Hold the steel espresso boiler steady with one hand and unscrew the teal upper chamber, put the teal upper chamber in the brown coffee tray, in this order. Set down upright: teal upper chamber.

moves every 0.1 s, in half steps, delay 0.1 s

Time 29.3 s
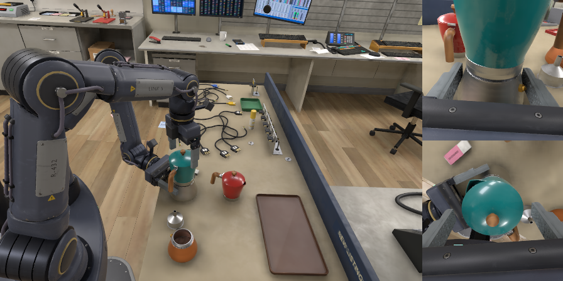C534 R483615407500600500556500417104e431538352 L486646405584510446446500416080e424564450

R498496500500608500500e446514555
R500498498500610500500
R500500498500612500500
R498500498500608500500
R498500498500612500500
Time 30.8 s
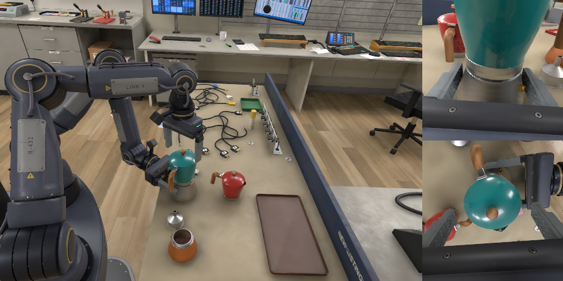C534 R483614407500600500431500573104e408556384 L486646405584510446446500416080e424563450

R500500498500612500500
R498500498500612500500e498518518
R498498498502612500500e499508508
R498498498502612500500e499504504
R498500498500610500500e502500500
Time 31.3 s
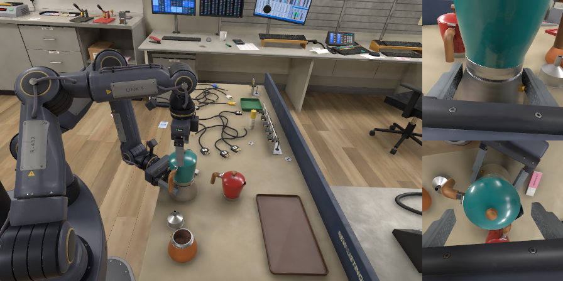C534 R483614407500600500525500597104e407561389 L486646405584510446446500416080e424563450

R500500498500610500500e502498498
R501504496500604500500e502502500
R501530496500584500500e499506506
R498558498500552500500e496518516
R498570500500526500500e496518516
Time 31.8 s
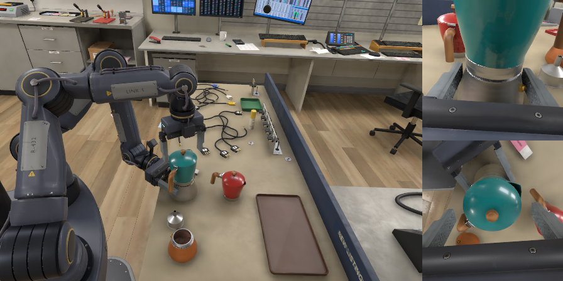C534 R484619407500600500590500544104e407562390 L486646405584510446446500416080e424563450

R498566498e502504502
R500540498e505492495
R498514498e503494496
Re500498500
R498498498500500498460
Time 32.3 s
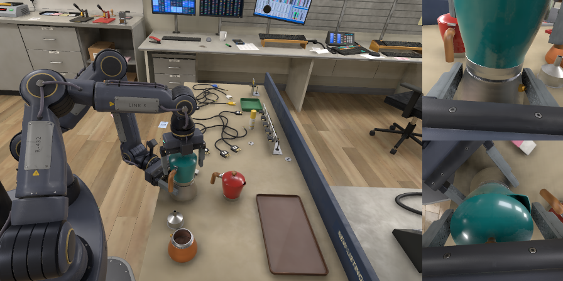C534 R483630407499600500593501537104e408562390 L486646405584510446446500416080e424563450

R500498498500500498460
R500500498500500500460
R500500498500500500460
R500500498500500500460
R500498500500500500490
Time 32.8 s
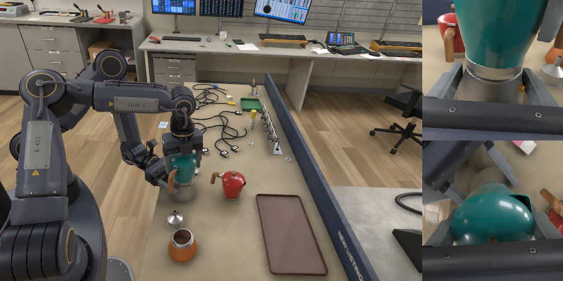C534 R483630407500600500593500537085e407562390 L486646405584510446446500416080e424563450

R500498500500500500490
R500498498500500500490
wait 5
R500498500500478500500
R500498500500452500500
R500498500500424500500
R500498500500404500500
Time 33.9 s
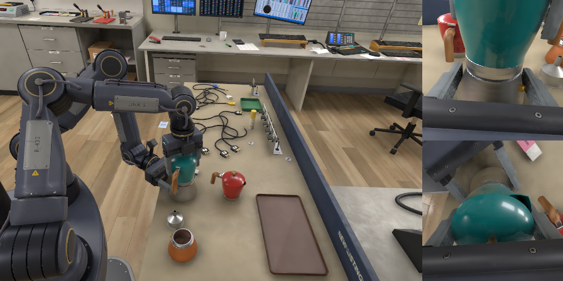C534 R483630407500600500578500563085e408559388 L486646405584510446446500416080e424564450

R500498500500394500500
R500498500500394500500
R498498500500394502500
R498498500500392502500
R498498500500394502500
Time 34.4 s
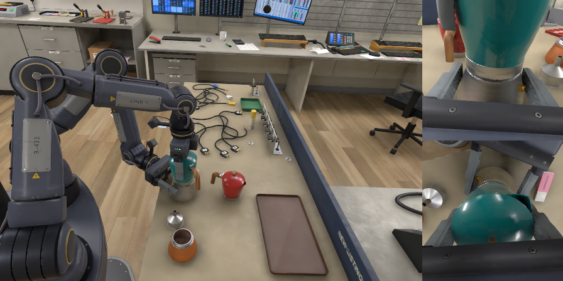C534 R483630407500600500494500600085e413550378 L486646405584510446446500416080e424564450

R498498500500394502500
R498498500500392502500
R500498500500392500500
R500498500500396500500
R500498500500394500500
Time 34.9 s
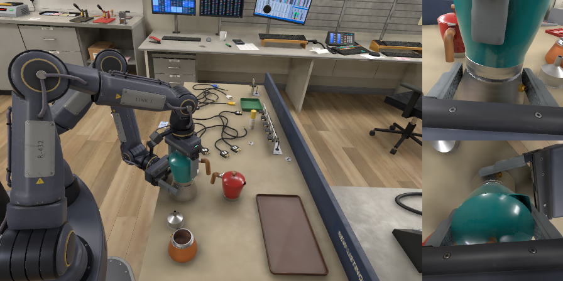C534 R483630407500600500416500553085e421544369 L486646405584510446446500416080e424563450

R500498500500392500500e524488475
R498498500500394500500e512496489
R498498500500394500500e505500495
R498496500500392500500e502502500
R498496500500394500500e500500502
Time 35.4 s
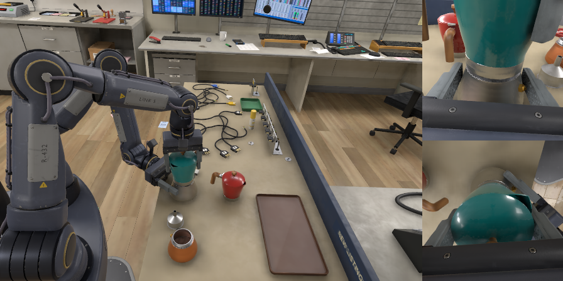C534 R483630407500600500408500462085e424542365 L486646405584510446446500416080e424563450

R498494500500394500500e499500504
R498494500500392500500e500500502
R498492500500396500500e505500497
R498490500500414500500e502500498
R498490500500436500500e502500498
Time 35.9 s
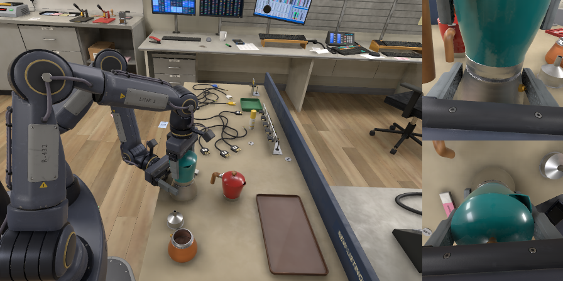C534 R483629407500600500473500404085e424542365 L486646405584510446446500416080e424563450

R498492500500466500500e502500500
R500498498
R500498498500498500500
hold
hold
